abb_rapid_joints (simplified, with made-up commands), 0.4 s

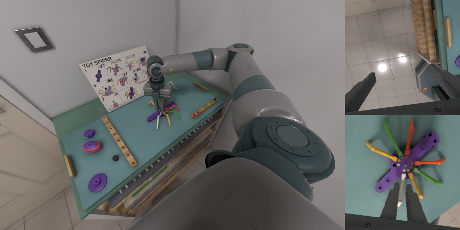R joints 85 56 -91 118 -94 87 111, 526 -291 878, 0 1 -100, -75 -66 0, 16. L joints 93 71 -74 121 101 -106 52, 469 401 1034, 0 0 -100, 0 -100 0, 128. Torso joints 663. Base. Head -39 49. Camera 115 -49 1385, 51 -41 -76, -63 -78 0
T_ROB_R: MoveAbsJ [85.5,55.9,-90.6,117.8,-94.0,86.8,110.9], v10, fine, tool0;
T_ROB_R: g_MoveTo 15.9;
T_ROB_L: MoveAbsJ [93.2,70.8,-73.9,120.8,100.9,-105.5,51.6], v10, fine, tool0;
T_ROB_L: g_MoveTo 128.0;
Set_torso [662.9];
Set_base [0.0,0.0,0.0];
Set_head [-39.1,49.0];

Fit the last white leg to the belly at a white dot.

T_ROB_R: MoveAbsJ [87.1,58.8,-89.1,107.8,-92.3,88.6,82.0], v200, fine, tool0;
T_ROB_R: g_MoveTo 26.9;
Set_head [-38.9,49.0];
